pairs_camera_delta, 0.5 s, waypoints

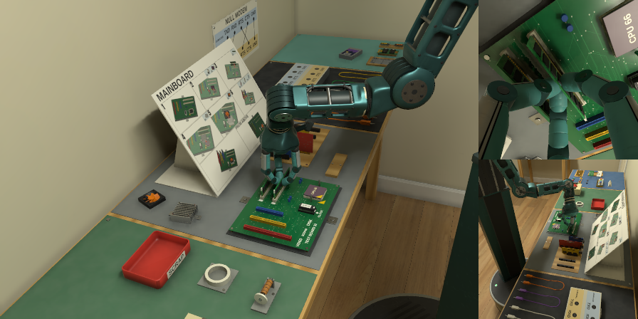R 102 49 1173, 7 88 48, 6 47 -88, 0, tips 0 -5 149, 9 5 152, -5 3 150. Base. Camera 723, -7 -84 -54

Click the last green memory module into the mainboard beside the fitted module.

position x=+1 y=+14 z=+9 rotation rx=+0.1 ry=+0.1 rz=+0.0 grip=+54 thumb thumb_x=+0 thumb_y=+32 thumb_z=-29 index index_x=-44 index_y=-25 index_z=-52 middle middle_x=+40 middle_y=-23 middle_z=-50 | base forward=+0 left=+0 turn_left=+0.0
